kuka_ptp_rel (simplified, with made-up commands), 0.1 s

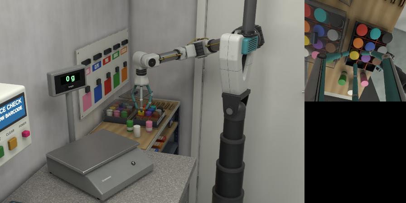R joints 70 25 -87 96 72 -87 -113, 573 -32 91, 0 0 -100, -100 -7 0, 46, tips 0 -29 199, 25 15 199, -25 15 199. Torso joints 505. Base. Camera -603 1605 878, 52 -78 -35, -83 -56 0

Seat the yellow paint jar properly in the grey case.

PTP_REL {A1 -0.31, A2 -0.17, A3 -0.17, A4 -0.37, A5 -0.30, A6 0.34, A7 -0.11}
GRIP(45.6)
